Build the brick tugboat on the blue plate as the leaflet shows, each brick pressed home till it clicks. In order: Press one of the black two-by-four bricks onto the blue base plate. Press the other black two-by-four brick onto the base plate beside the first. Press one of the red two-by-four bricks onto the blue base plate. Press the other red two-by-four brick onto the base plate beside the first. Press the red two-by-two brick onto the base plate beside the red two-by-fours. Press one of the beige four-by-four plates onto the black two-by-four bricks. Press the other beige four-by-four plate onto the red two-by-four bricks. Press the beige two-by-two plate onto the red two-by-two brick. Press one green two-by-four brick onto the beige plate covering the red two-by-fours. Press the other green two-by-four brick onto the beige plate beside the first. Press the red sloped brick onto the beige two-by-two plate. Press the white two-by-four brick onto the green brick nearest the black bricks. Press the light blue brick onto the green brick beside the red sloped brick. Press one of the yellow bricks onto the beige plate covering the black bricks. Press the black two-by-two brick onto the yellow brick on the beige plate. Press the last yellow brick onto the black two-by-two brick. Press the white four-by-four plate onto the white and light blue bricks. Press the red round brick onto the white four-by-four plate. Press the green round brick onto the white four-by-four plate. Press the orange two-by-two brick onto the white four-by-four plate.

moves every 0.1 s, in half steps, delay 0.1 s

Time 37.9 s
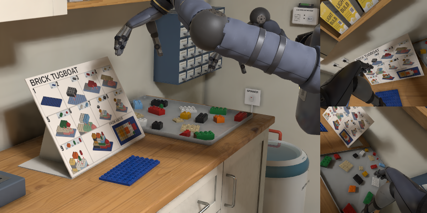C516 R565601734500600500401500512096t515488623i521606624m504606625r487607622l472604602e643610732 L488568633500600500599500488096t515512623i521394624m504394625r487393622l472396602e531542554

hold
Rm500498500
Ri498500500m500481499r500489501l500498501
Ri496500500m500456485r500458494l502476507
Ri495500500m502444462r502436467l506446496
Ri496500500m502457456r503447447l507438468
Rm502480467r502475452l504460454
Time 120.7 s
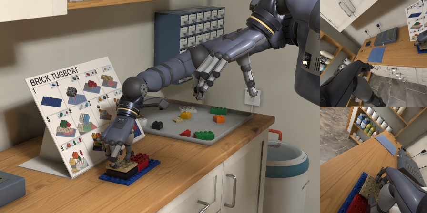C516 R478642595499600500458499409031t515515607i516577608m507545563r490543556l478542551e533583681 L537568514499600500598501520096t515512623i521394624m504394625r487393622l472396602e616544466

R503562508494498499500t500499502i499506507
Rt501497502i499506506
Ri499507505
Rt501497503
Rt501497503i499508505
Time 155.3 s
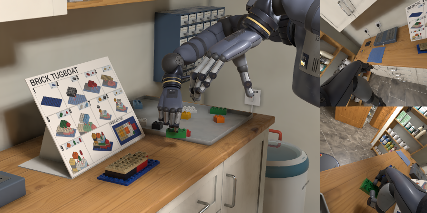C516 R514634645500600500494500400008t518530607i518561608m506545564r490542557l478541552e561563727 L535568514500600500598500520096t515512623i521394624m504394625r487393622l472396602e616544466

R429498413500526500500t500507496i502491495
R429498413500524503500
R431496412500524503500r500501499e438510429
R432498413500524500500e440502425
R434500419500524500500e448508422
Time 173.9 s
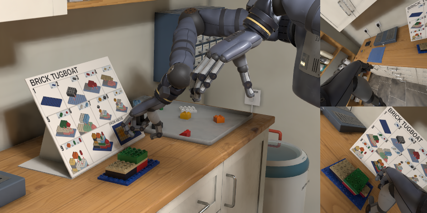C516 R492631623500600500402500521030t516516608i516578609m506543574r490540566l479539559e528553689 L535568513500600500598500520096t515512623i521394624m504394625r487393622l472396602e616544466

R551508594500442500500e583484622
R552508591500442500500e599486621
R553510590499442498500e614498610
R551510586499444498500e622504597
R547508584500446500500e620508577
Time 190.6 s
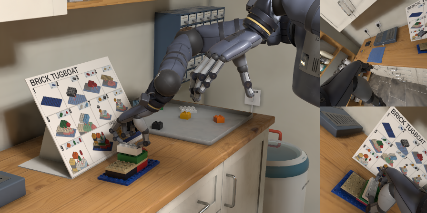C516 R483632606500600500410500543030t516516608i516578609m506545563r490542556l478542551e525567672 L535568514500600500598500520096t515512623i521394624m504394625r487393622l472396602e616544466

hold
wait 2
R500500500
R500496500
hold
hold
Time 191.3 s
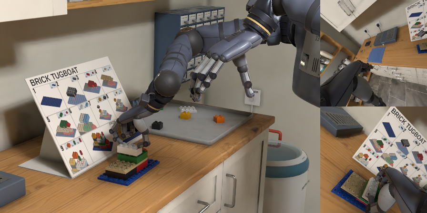C516 R483632606500600500410500543030t516516608i516578609m506545563r490542556l478542551e525567672 L535568514500600500598500520096t515512623i521394624m504394625r487393622l472396602e616544466

R502502499
R502506499
hold
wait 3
R500514503499500498500t500506499i500494499
R500524503498500497500t500499500i500499500
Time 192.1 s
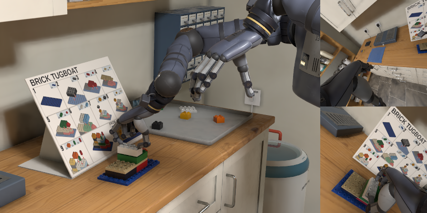C516 R483633606500600500410500543030t516516608i516578609m506545563r490542556l478542551e525567672 L535568514500600500598500520096t515512623i521394624m504394625r487393622l472396602e616544466

R502534503498500494500t500500501i500500501
R501542504 L496502501
R501544504501500494500i500500502
R502546506
R502548506i500500503
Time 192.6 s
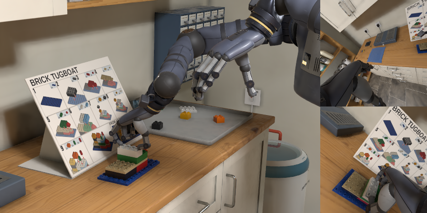C516 R483634606501600498410502543031t516516607i516578607m506545563r490542556l478542551e526569672 L536568514499600500598501520096t515512623i521394624m504394625r487393622l472396602e616544466

R502550506t500499502
Ri500499504
Rt500499503i500499505
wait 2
R502540503502500496500t500499503i500500505
R502532503503500498500t500499504i500500506
R502522503504498499500i500501506e499500496
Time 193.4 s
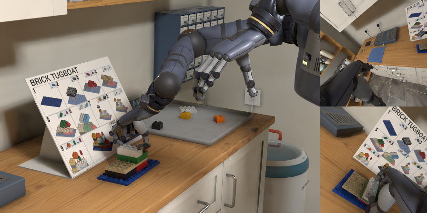C516 R483634606500600498410501543031t515516607i516578608m506545563r490542556l478542551e526569673 L536568514499600500598501520096t515512623i521394624m504394625r487393622l472396602e616544466

R503514500e498496494
R503500500e499496498
R503488500i500503502e498492501
R498486501502500499500i499501500m500499511r500498510l501497509
Rt500504499i500497498m500499509r500499508l501498507
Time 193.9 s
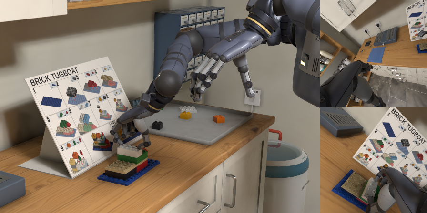C516 R483632606500600500409500542032t516515611i516578613m506545563r490542556l478542551e525567672 L535568514500600500598500520096t515512623i521394624m504394625r487393622l472396602e616544466

Rt500507498i500493497m500500504r500500504l501499504
Rt500499499i500502500m500500504r500500503l500500503
R502498503t500501499i500501500m500500501r500500501l500500501
R508484519500504500500t500496500i500504500m500500504r500500503l500499502
R518470539500508500500t500501500i500498499m500500499r501500500l501500500
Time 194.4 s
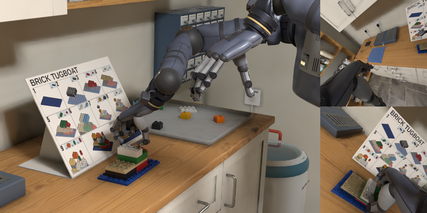C516 R483631606500600500409500542028t516517610i516577612m507543573r490540564l479539559e525566673 L535568514500600500598500520096t515512623i521394624m504394625r487393622l472396602e616544466

R530476567500510500500t500503500i500496498m500500497r500500497l501500497
R539492590500514500500r500500497l501500497e522490580
R540504602500516500500t500502499m500500497r500500497e529492583
R535506602500516500500t500495499i499505500m500500504r500500502l500500502
R534506601499516498500r500500502l500500503
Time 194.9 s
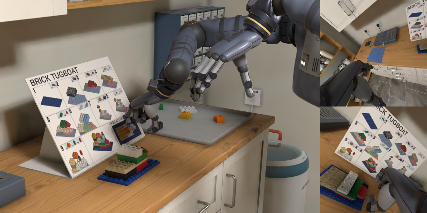C516 R491626625499600500415499552024t516520610i516574609m507543570r490540562l479539556e530563690 L535568514500600500598500520096t515512623i521394624m504394625r487393622l472396602e616544466

R531506600500518497500
R528506603502518499500r500500502e549492573
R525506605500516500500r500500502l500500501e554482574
R520504605500516500500
R518504605502518499500
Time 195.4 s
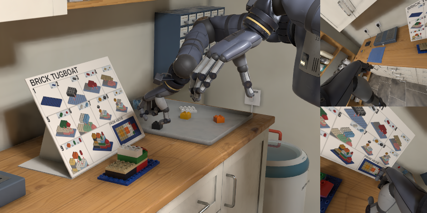C516 R499628653499600500424500565032t516515609i515579610m507543574r490540565l479539559e543561712 L535568514500600500598500520096t515512623i521394624m504394625r487393622l472396602e616544466

R513506606502518499500
R510506605500518500500
R506504606500518500500
R503504605500516500500
R500506608500516500500
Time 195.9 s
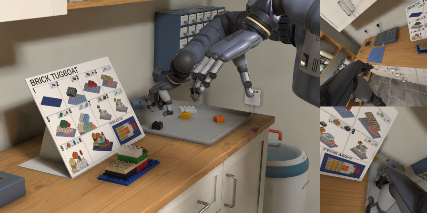C516 R503629682500600500436500577032t516514609i515579610m507543574r490540566l479539560e562558728 L535568514500600500598500520096t515512623i521394624m504394625r487393622l472396602e616544466

R497506607500518500500
R493504605502518499500
R488504604502518499500
R483504605501518502500
R481506606501518502500
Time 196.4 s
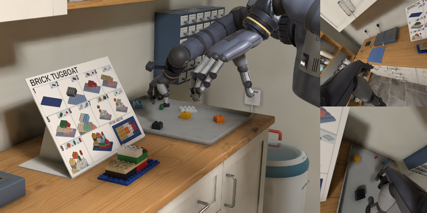C516 R501631714500600500451500587032t516514609i515579610m507543574r490540566l479539560e577554735 L535568514500600500598500520096t515512623i521394624m504394625r487393622l472396602e616544466

R479506605500516500500
R476504602500516500500
R474504602501518502500
R468504601501518502500e479500495
R465504600502516499500
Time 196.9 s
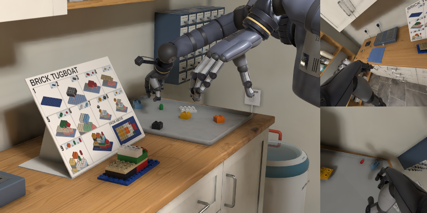C516 R495632740500600499464501593032t516514609i515579610m507543574r490540566l479539560e577554736 L535568514500600500598500520096t515512623i521394624m504394625r487393622l472396602e616544466

R461502598502516499500
R460506596501516502500
R460508589501514502500
R466514570501512502500
R476520549503508500500
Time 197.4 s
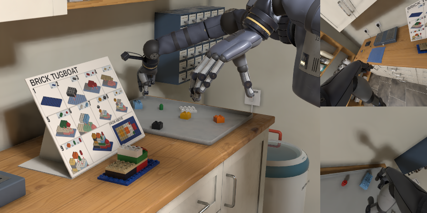C516 R485634766500600499478501598032t516514609i515579610m507543574r490540566l479539560e566557730 L535568514500600500598500520096t515512623i521394624m504394625r487393622l472396602e616544466

R487514524502504499500
R495506506
R500500500
hold
hold
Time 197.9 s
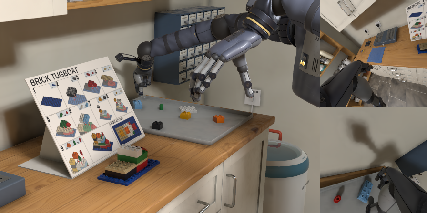C516 R482636773500600500482500598032t516514609i515579610m507543574r490540566l479539560e559561726 L535568514500600500598500520096t515512623i521394624m504394625r487393622l472396602e616544466

hold
R499522498501500502500
R497540500
R497544500
R497534500
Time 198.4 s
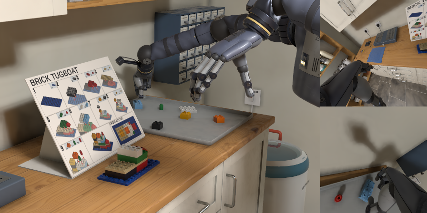C516 R481642773500600500482500598032t516514609i515579610m507543574r490540566l479539560e557564724 L535568514500600500598500520096t515512623i521394624m504394625r487393622l472396602e616544466

R500518500e487504492
hold
R502502499i500501500
hold
Rt501503498i501497498
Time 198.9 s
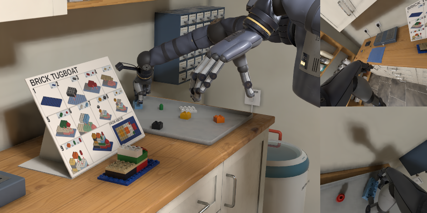C516 R481645773499600500482500598032t516514609i515579610m507543574r490540566l479539560e556564722 L535568514500600500598500520096t515512623i521394624m504394625r487393622l472396602e616544466

Rt501505498i501495498
hold
Rt500501500i500499500
Rt500505500i501494499m500500498r500500498l500500498
Rt500510498i501490497m500500497r500500497l501500497
Rt500512498i501489497
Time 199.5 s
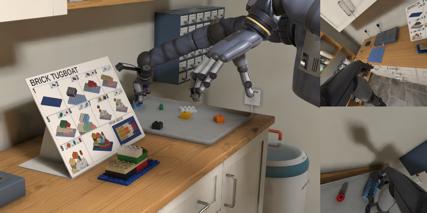C516 R481645773500600500482500598030t516516608i516578608m507543574r490540565l479539559e556564723 L535568514500600500598500520096t515512623i521394624m504394625r487393622l472396602e616544466

Rm500500497r500500497l501501497
Rm500500497r500500497
Rm500500497l500500498
Rm500500497r500500497l500500498
hold
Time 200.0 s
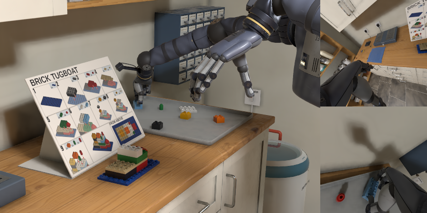C516 R481645773500600500482500598029t516517608i516578608m507544569r490540561l479540555e556564722 L535568514500600500598500520096t515512623i521394624m504394625r487393622l472396602e616544466

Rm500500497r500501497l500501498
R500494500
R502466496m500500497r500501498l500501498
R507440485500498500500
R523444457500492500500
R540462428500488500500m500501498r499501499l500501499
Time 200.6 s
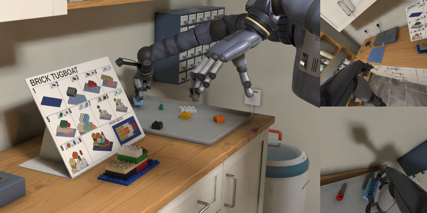C516 R482637771500600500481499598029t516517608i516578608m507544564r491541557l479541552e563558728 L535568514500600500598500520096t515512623i521394624m504394625r487393622l472396602e616544466

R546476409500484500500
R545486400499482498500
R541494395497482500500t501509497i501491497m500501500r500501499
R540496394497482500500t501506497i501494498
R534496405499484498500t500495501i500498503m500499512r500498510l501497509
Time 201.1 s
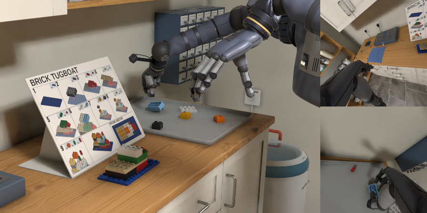C516 R494632745499600501466499594011t517529605i518565605m507545563r490542556l478542551e578553736 L535568514500600500598500520096t515512623i521394624m504394625r487393622l472396602e616544466

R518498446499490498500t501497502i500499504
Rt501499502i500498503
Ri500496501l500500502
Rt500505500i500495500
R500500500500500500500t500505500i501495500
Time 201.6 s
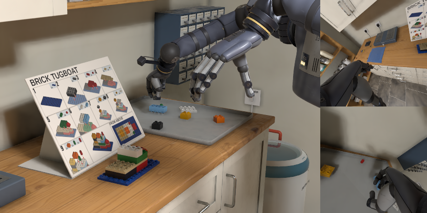C516 R497631735500600500460500592009t518529606i518562608m507544574r490540566l479539560e579553736 L535568514500600500598500520096t515512623i521394624m504394625r487393622l472396602e616544466

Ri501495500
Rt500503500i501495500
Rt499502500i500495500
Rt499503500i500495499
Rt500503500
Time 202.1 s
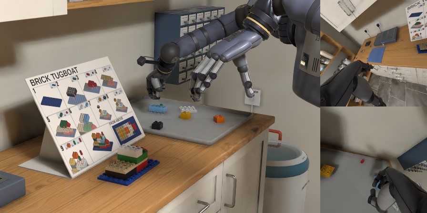C516 R497631735500600500460499592000t518534606i519554608m507544574r490540566l479539560e579553736 L535568514500600500598500520096t515512623i521394624m504394625r487393622l472396602e616544466

R500498503502498496500t500496500i499510500
R499496508506488488500t500487500i498519500
R499494516511476478500t499480503i497524501
R499500523517468471500t498482508i497527513
R498506526520464469500t498483515i498518517
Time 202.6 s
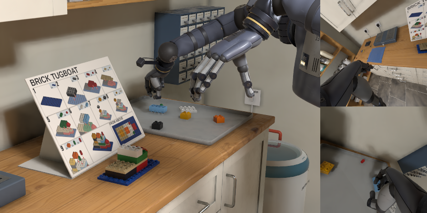C516 R498631738511599507449500586022t517522608i517572609m507544575r490540566l479539560e577553735 L535568514500600500598500520096t515512623i521394624m504394625r487393622l472396602e616544466

R500512527524464468500t500486514
R500512527528462470500t502490509
R501512526528462473500t501496503i500502501
R502514523529462475500t500499501
R503516525531464478500t498498500i500503500
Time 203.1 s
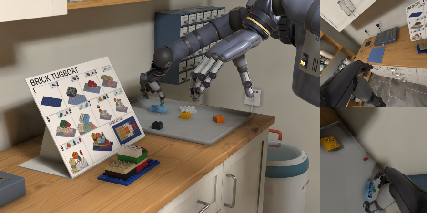C516 R498633747530588537422500563046t517505624i515588625m507544575r490540566l479539560e573555734 L535568514500600500598500520096t515512623i521394624m504394625r487393622l472396602e616544466

R503516522531466481500t500498500
R501518516527474483500t499498500
R501520509521484488500
R501512504511492495500
hold
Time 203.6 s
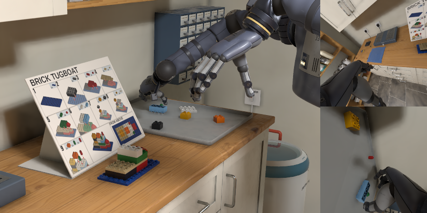C516 R499637752531572563410500543049t515503624i515590625m507544575r490540566l479539560e571558733 L535568514500600500598500520096t515512623i521394624m504394625r487393622l472396602e616544466

hold
R509514513
R516530526
R516536530
R512532524
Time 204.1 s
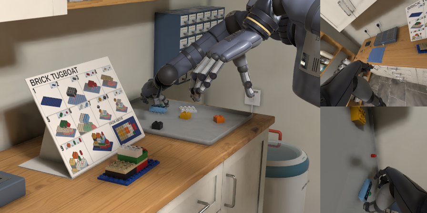C516 R501642756530570564409500542049t515503624i515590625m507544575r490540566l479539560e571559733 L535568514500600500598500520096t515512623i521394624m504394625r487393622l472396602e616544466

R506520513
hold
hold
hold
Rt500502499i500497496
Rt500506493i500495492
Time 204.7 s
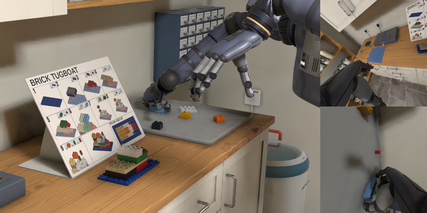C516 R502645758530571564409500542049t515503624i515590625m507544575r490540566l479539560e571559732 L535568514500600500598500520096t515512623i521394624m504394625r487393622l472396602e616544466

Ri500495492
Rt500504493i500496492
Rt500503496i500498498
Rt500505501i500495502m500500499r500500499l500500499
Rt500510501i501491502m500500497r500500497l501500497
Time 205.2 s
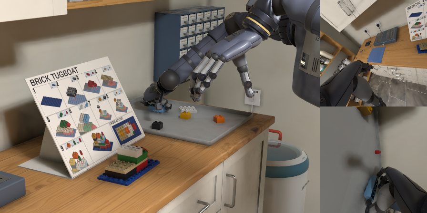C516 R502645758530571564409500542041t515509616i515584615m507544575r490540566l479539560e571559732 L535568514500600500598500520096t515512623i521394624m504394625r487393622l472396602e616544466

Rt500512501i501487501
Rt501512499m500500497r500500497
Rt501512498i501487498m500500497r500500497l501500497
Rm500500497
Rm500500497r500500497
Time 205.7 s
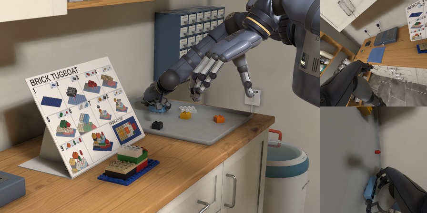C516 R502645758530571564409500542039t515510618i515584618m507544571r490540562l479539556e571559732 L535568514500600500598500520096t515512623i521394624m504394625r487393622l472396602e616544466

Rm500500497r500501497l500500498
hold
Rt501513499m500500497r500501497l500501498
Re503508500
Rm500500497r500501498e508516501
Rm500501498l500501499
